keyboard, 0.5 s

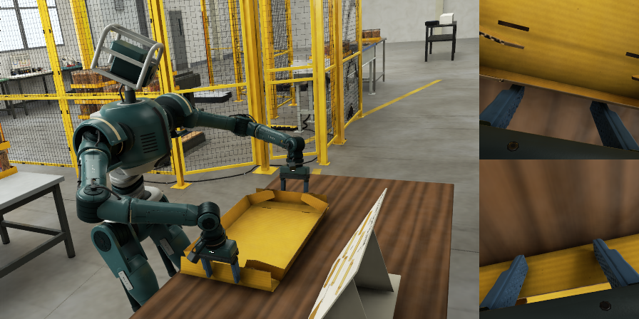R -112 696 1102, 8 98 17, -90 -1 44, 80. L 156 696 1633, -9 98 -18, -90 0 44, 80. Base. Camera 730, -3 30 95, 100 9 0

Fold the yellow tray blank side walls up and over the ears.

R> d1 f18 w2 k9 j4 L> a2 f18 s3 i9 l5
